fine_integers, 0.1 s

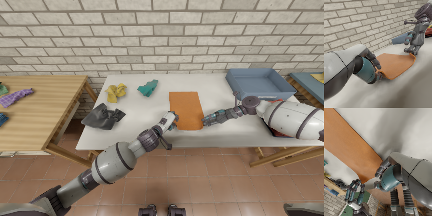R 549 -272 874, -21 98 -2, 9 0 -100, 15, tips 21 40 153, 30 76 155, 6 76 155. L 545 -81 849, 38 -42 -83, -80 30 -52, 13, tips 21 -41 153, 30 -75 154, 6 -75 154. Base. Head 0 52. Camera 163 0 1483, 62 0 -79, 0 -100 0
54880,-27220,87363,-15712,-2363,1023,1529,2111,4004,15339,2999,7573,15469,587,7573,15464,54466,-8108,84856,-15782,24487,-8854,1330,2090,-4105,15313,3017,-7460,15433,575,-7490,15403,0,0,0,-9,9072

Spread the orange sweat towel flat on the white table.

54482,-27216,87357,-15703,-2367,1035,2141,2104,3669,15338,2999,7914,15465,588,7900,15447,54179,-8104,84825,-15780,24485,-8848,2114,2095,-3685,15317,3011,-7885,15436,558,-7912,15409,1,-11,-1,4,9069
